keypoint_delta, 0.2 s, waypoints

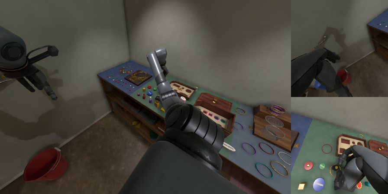R 116 453 739, -37 93 -3, 85 35 39, 4, tips 17 32 107, 25 60 109, 6 44 75, -13 40 67. L -392 247 300, 0 100 0, 81 0 -59, 96, tips 17 13 122, 29 -106 123, 6 -107 125, -18 -107 121. Base. Head -54 43. Camera 631, 0 68 73, 100 0 0

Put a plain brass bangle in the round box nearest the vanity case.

R488521496522510509535508501t500500500i500501501m500499501r500501500 L500500500500500499500501500 B500500500
